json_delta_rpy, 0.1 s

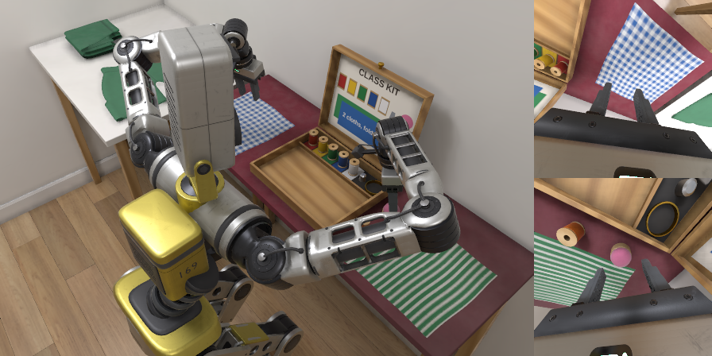R 461 -214 71, 10 -15 -98, 82 58 0, 64. L 406 286 162, 19 5 -98, -24 97 0, 40. Base. Camera -286 -614 934, 45 55 -70, 75 -66 -3

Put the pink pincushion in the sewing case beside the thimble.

{"right": {"position": {"x": -0.8, "y": 0.2, "z": -9.9}}}
